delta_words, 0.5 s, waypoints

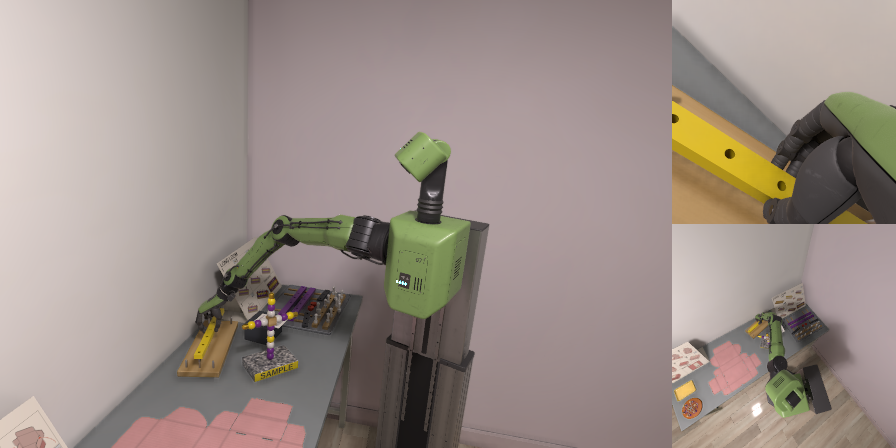R -423 809 1370, 6 100 0, -100 6 -4, 24, tips 14 27 124, 23 66 125, 6 66 125, -10 43 56. Base. Camera 895, 2 26 96, 100 -6 0

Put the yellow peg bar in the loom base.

R down 8 tipleft 2 close 15t501511498i500495499m500494498r500500500 B500500500
